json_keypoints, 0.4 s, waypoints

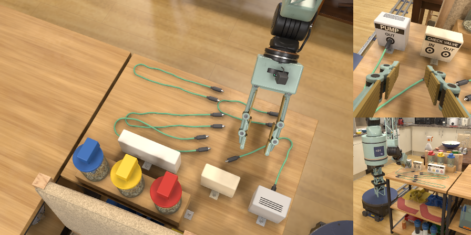R 559 124 825, -43 63 -65, 82 57 1, 56. Base. Camera 379 520 1795, 36 -25 -90, -63 -78 -3
{"arm": {"points": [610.7, 48.4, 902.9, 528.0, 101.7, 824.3, 590.7, 145.3, 825.1]}, "base": [0.0, 0.0, 0.000]}

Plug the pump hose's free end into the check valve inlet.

{"arm": {"points": [615.7, 55.4, 909.9, 528.7, 103.3, 832.5, 588.3, 151.0, 832.7]}, "base": [0.0, -0.1, 0.000]}
